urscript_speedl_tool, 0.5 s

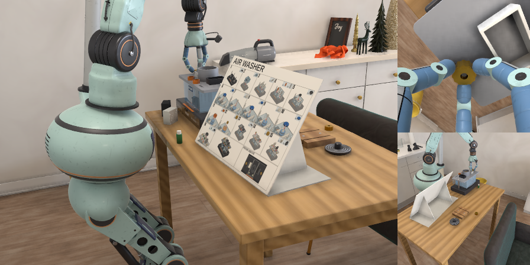R -20 331 1678, 1 100 0, -71 1 -70, 24, tips 0 -20 147, 18 10 148, -17 10 148. Base. Camera 496, -1 34 94, 100 4 0

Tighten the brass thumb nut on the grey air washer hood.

speedl(in_tool([0.000, 0.000, 0.001, 0.00, 0.00, 2.02]), a=5)
rq_move(242)
set_thumb([0.000, 0.021, -0.013])
set_index([-0.029, -0.016, -0.019])
set_middle([0.028, -0.018, -0.019])
set_base([0.000, 0.000, 0.000])
